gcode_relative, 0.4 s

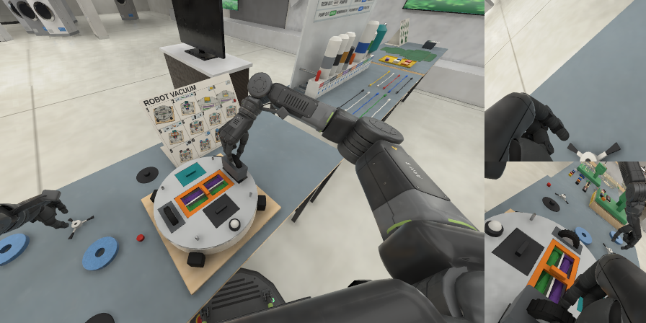R 458 -66 989, -8 8 -99, -50 86 11, 5, tips 17 33 124, 16 60 126, 7 46 63, -10 43 56, -22 42 51. L 402 485 884, 0 1 -100, -91 -42 -1, 24, tips 15 -20 124, 15 -74 125, 6 -43 74, -10 -40 66, -22 -39 60. Base. Head -11 46. Camera 91 -14 1380, 65 -14 -75, -20 -98 1

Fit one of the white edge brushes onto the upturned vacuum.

T1 G91 G1 X0.3 Y-1.9 Z-6.4 A1.4 B0.4 C1.9 S0.0
T1 M100 (thumb) -1.9 -3.8 1.1
T1 M100 (index) -1.1 2.7 2.5
T2 G91 G1 X0.8 Y0.5 Z-18.8 A-0.5 B0.1 C0.0 S23.8
